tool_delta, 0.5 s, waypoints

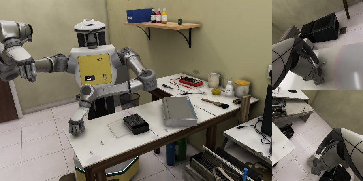R -454 276 897, 0 100 0, 71 0 -71, 5, tips 17 35 123, 18 66 124, 7 47 80, -11 43 72. L -354 645 1073, 0 100 0, 49 0 87, 6, tips 17 -35 122, 19 -66 124, 7 -47 81, -11 -44 71. Base. Camera 649, -2 36 93, 100 6 0

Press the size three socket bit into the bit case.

R500500500500500500501t500500500i500500500m500500500r499500500 L500500502500500500495t501493500i500504500m500500500r500500500 B500500500
